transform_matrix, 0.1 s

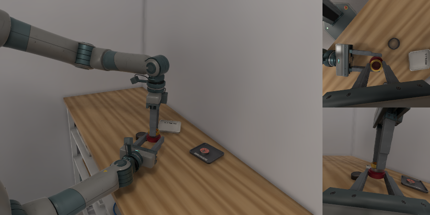R 646 127 886, 75 67 -4, 67 -75 0, 56. L 640 123 930, 0 0 -100, 56 83 0, 45. Base. Camera 255 -688 1433, 41 81 -41, 90 -43 5
right matrix: 0.027 0.666 0.745 0.646 0.024 -0.746 0.666 0.127 0.999 0.000 -0.036 0.886; gripper: 0.056
left matrix: -0.832 0.555 -0.004 0.640 0.555 0.832 0.002 0.123 0.004 -0.001 -1.000 0.930; gripper: 0.045
base: 0.000 0.000 0.000

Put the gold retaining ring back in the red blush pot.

right matrix: 0.027 0.666 0.745 0.645 0.024 -0.746 0.666 0.127 0.999 0.000 -0.036 0.886; gripper: 0.046
left matrix: -0.832 0.555 -0.004 0.640 0.555 0.832 0.001 0.123 0.004 -0.001 -1.000 0.927; gripper: 0.035
